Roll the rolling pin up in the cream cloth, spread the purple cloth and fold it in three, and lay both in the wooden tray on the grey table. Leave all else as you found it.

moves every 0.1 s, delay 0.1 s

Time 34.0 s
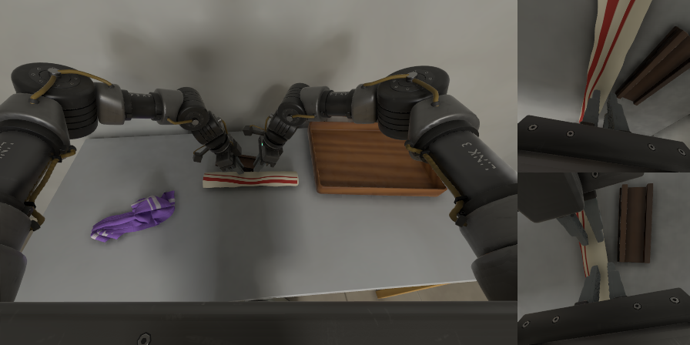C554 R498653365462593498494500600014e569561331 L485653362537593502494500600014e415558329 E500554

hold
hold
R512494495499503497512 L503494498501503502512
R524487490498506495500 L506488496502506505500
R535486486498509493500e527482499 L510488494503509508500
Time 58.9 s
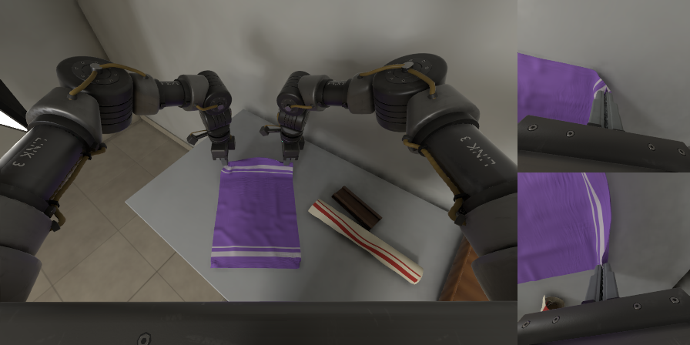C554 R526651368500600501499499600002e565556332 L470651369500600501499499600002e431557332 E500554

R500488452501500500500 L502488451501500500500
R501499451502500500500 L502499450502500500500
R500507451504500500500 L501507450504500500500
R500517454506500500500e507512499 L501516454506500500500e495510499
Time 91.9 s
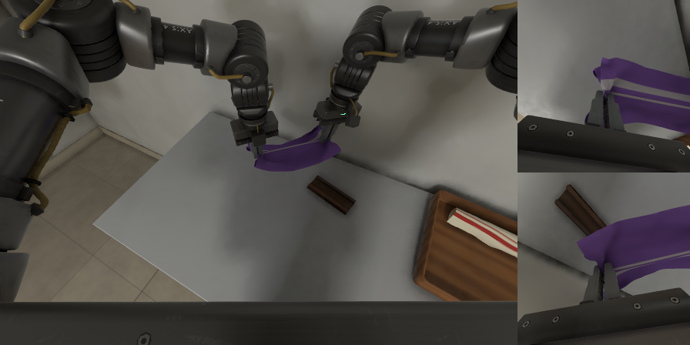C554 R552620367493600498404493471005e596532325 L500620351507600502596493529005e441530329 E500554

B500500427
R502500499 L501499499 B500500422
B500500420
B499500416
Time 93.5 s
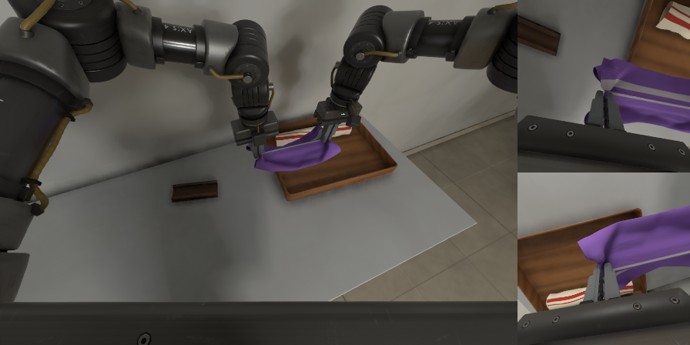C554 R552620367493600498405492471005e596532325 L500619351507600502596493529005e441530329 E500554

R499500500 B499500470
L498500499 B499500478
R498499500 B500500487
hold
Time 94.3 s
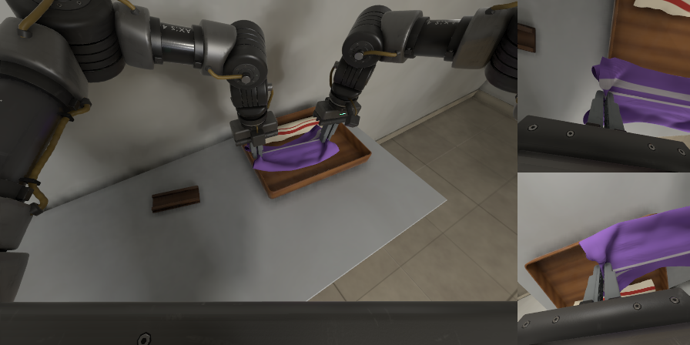C554 R551620367493600498405493471005e596532325 L500620351507600502595493529005e441530329 E500554

hold
hold
hold
R500500500500500500500
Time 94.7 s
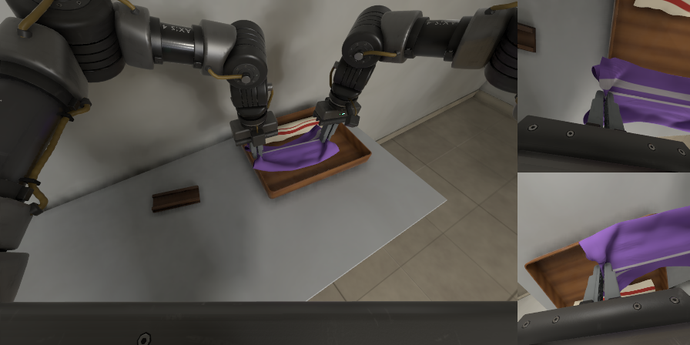C554 R551620367493600498405493471005e596532325 L500620351507600502595493529005e441530329 E500554

hold
R503503504501500500500 L503503503501499500500
R512515517502498501500 L513515513503498500500
R520527530503496501500 L522527523505496499500
R525533536504496501500 L528533528506495499500
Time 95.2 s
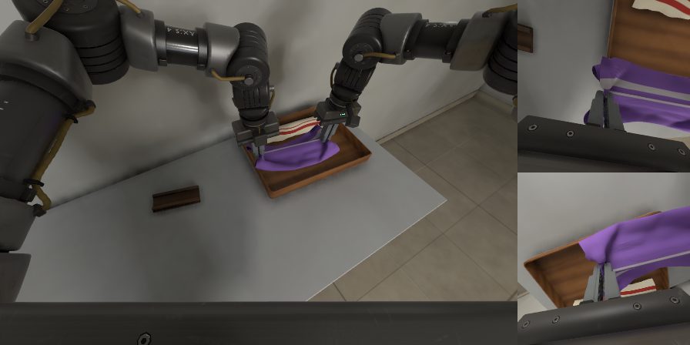C554 R553622370492600499405492470005e596534326 L502622354507600504595492530005e444532330 E500554

R525533536505496501500 L528534529506496499500
R522533533505496501500 L525534526506496499500
R519532529505497501500 L521533522506496499500
R516533524504497501500 L518533518506497499500
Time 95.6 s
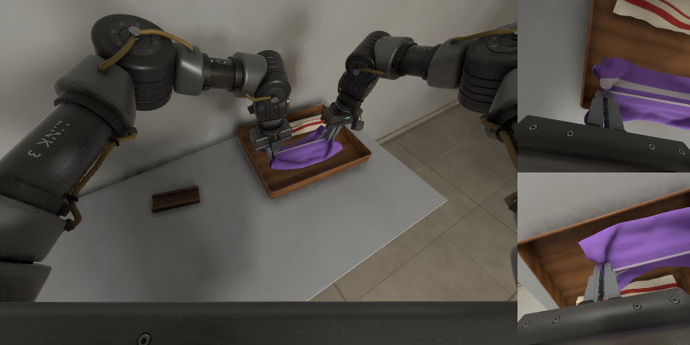C554 R563636384490599504407492463005e592544327 L512636364508599511593489536005e457544329 E500554

R513533520503498501500 L515533515505498499500
R510534515502499500500 L511534512503498499500
R506532510502499500500 L507533508502498499500
R503531505 L503532504
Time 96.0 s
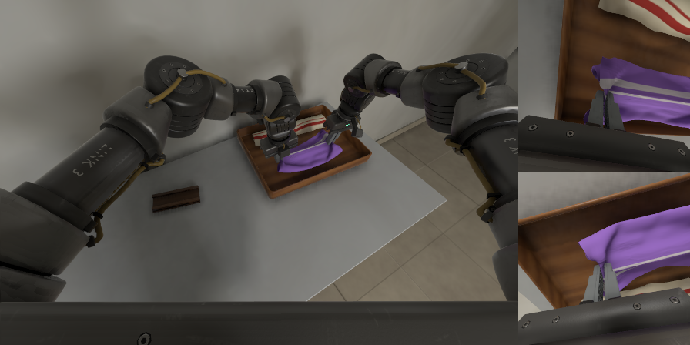C554 R568650393488599507409492460005e586557330 L519650371508598518591485538005e467556326 E500554

R502529502 L501530501
R501526501 L500527500
R501521501 L499521499
L499511500
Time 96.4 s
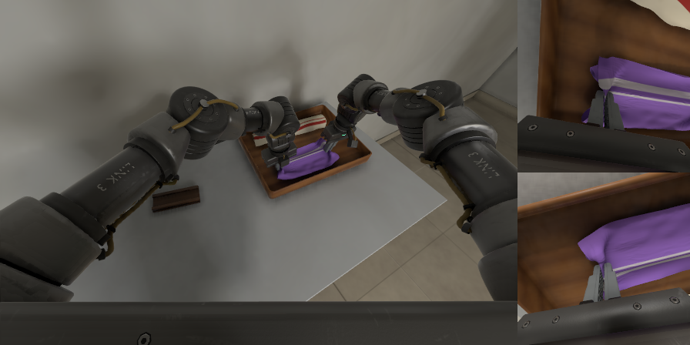C554 R570663394488599508409493459005e580568330 L520663372509598518591484539005e472567323 E500554

R501503500 L498505500
hold
hold
R500501501
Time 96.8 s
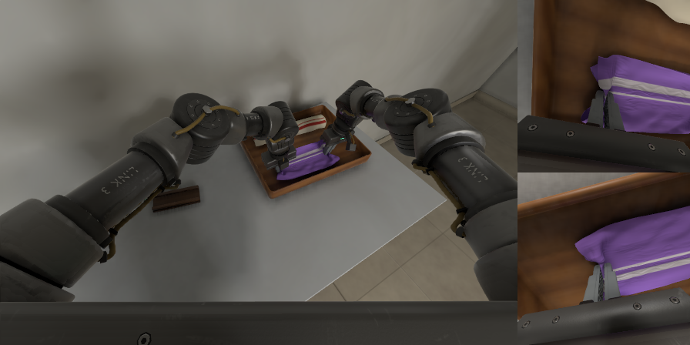C554 R570665394488599508409493459005e578570330 L520664372509598519591484539005e472569323 E500554

R501500501500500500527 L497503500500500501528
R503499502 L495502499499500502500
R506499503 L493501498499500503500
R508499504 L491499497499500504500
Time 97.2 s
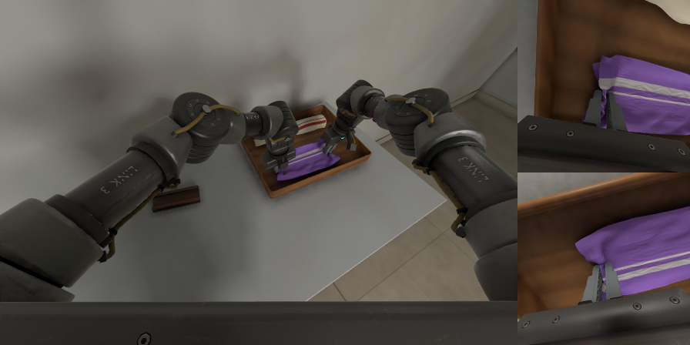C554 R571665395488599508409493459014e578570329 L519665372508598518591486539017e472568323 E500554

R509496504 L490494496499500503500
R510491504 L489491495499499503500
R509485504 L490485495499499502500
R506477503 L493477496
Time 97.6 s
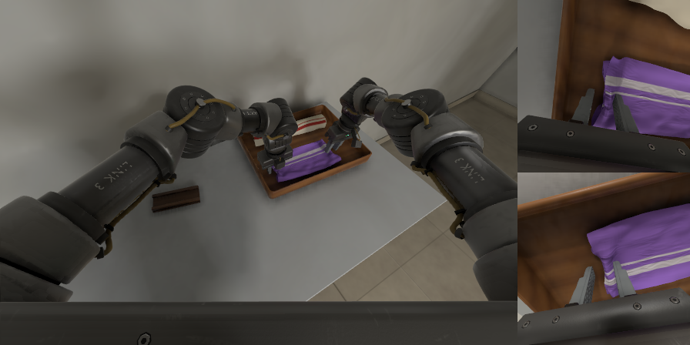C554 R575663396488599508409493459032e578571329 L515662370503598517591490540033e470566324 E500554

R505470501 L495470497499500501500
R503466498 L496467494
R504466492500500500538 L495466488500500500538
R506468485 L491468479
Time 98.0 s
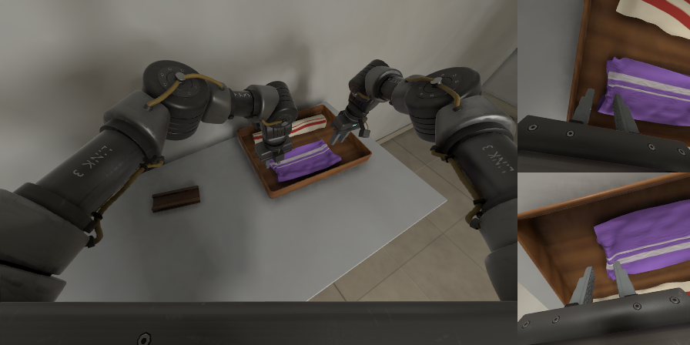C554 R576650396488599509409493459032e583561330 L513650368502599516591491540033e465557327 E500554

R508470479 L486471470
R509472475 L483473463
R510473472 L483475460
R511473471 L482475458
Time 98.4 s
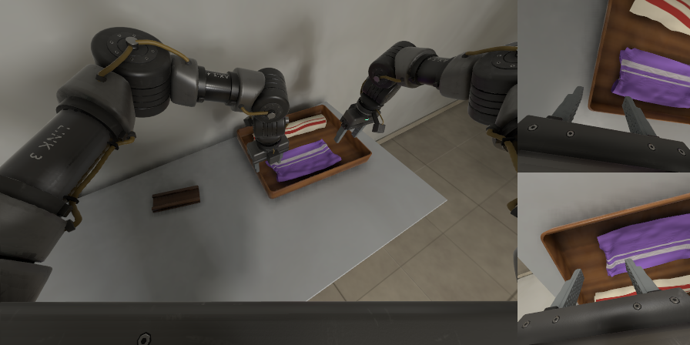C554 R580638387489599509409493459070e600548326 L507638355503598517591490540071e453546330 E500554

R511474471 L482475458e482473499
R511475471 L482475458e485469497
R509479476 L485480465
R505488487 L491489481
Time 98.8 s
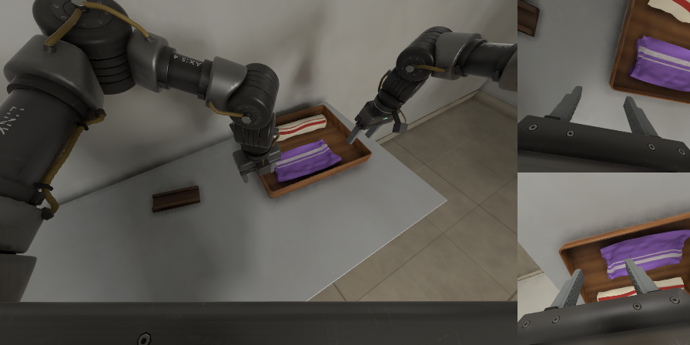C554 R585627376489599509409493459070e615538317 L500627338503598517591490540071e443535330 E500554

L497498494
hold
hold
L500500500
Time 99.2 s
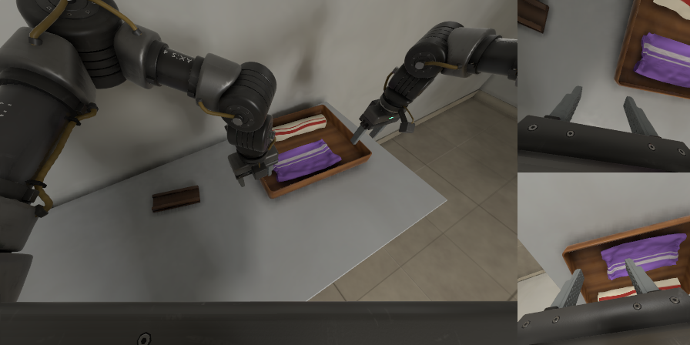C554 R585625374488599508409493459070e618536314 L498626335503599517591491540071e442533329 E500554

hold
R499498498 L501499499
L501499500
hold
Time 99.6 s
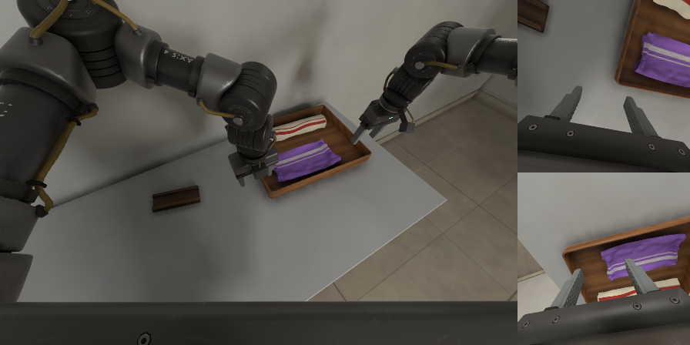C554 R585625374488599508409493459070e618536315 L499625335503599516591491540071e442533330 E500554

hold
L500500499
hold
hold
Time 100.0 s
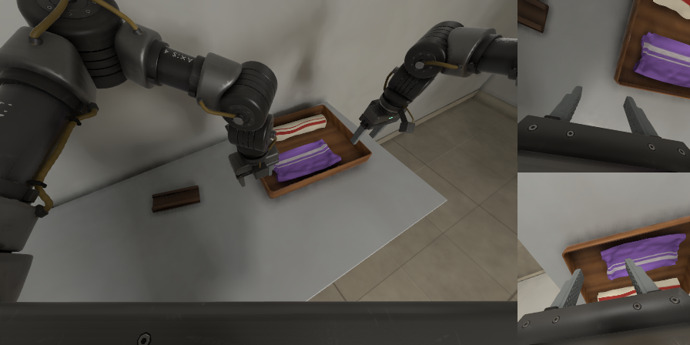C554 R585625373488599508409493459070e618536315 L499625335503599516591491540071e442533330 E500554

hold
hold
hold
hold
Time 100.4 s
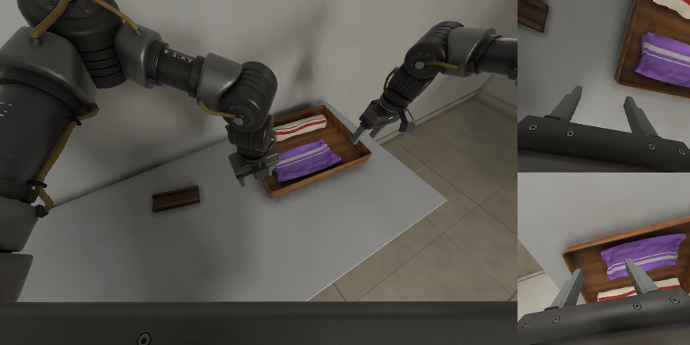C554 R585625373488599508409493459070e618536315 L499625335503599516591491540071e442533330 E500554

hold
hold
hold
hold
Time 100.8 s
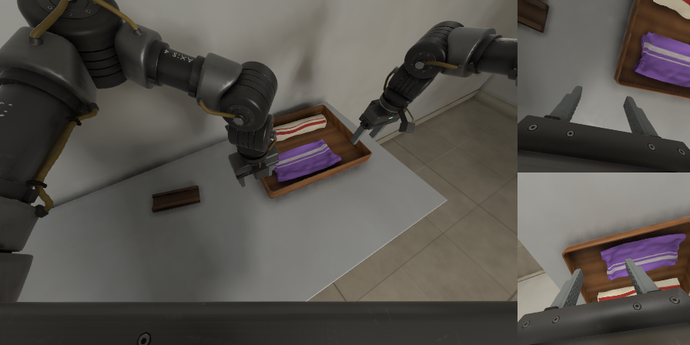C554 R585625374488599508409493459070e618536315 L499625335503599516591491540071e442533330 E500554

done
